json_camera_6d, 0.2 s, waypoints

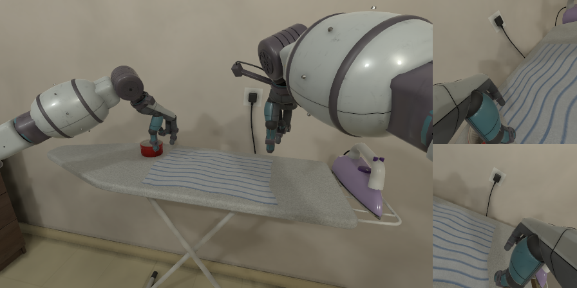R 160 -8 619, -4 93 36, 48 -29 83, 33, tips 22 20 153, 22 94 155, 9 54 92. L -192 -4 834, -4 93 37, -56 28 -77, 36, tips 21 -19 153, 22 -97 155, 8 -54 93. Camera 1267, 4 -93 -37
{"right": {"position": [0.160, -0.008, 0.619], "rotation": [-0.876, -0.208, 0.436, 0.480, -0.292, 0.827], "gripper": 0.033, "thumb": [0.022, 0.020, 0.153], "index": [0.022, 0.094, 0.155], "middle": [0.009, 0.054, 0.092]}, "left": {"position": [-0.192, -0.004, 0.834], "rotation": [0.824, 0.239, -0.514, -0.565, 0.284, -0.775], "gripper": 0.036, "thumb": [0.021, -0.019, 0.153], "index": [0.022, -0.097, 0.155], "middle": [0.008, -0.054, 0.093]}}

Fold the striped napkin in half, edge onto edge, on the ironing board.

{"right": {"position": [0.159, -0.005, 0.673], "rotation": [-0.914, -0.182, 0.361, 0.403, -0.325, 0.856], "gripper": 0.035, "thumb": [0.022, 0.019, 0.153], "index": [0.021, 0.097, 0.154], "middle": [0.008, 0.054, 0.093]}, "left": {"position": [-0.186, 0.009, 0.833], "rotation": [0.879, 0.208, -0.430, -0.476, 0.307, -0.824], "gripper": 0.036, "thumb": [0.022, -0.020, 0.154], "index": [0.021, -0.097, 0.154], "middle": [0.009, -0.054, 0.094]}}
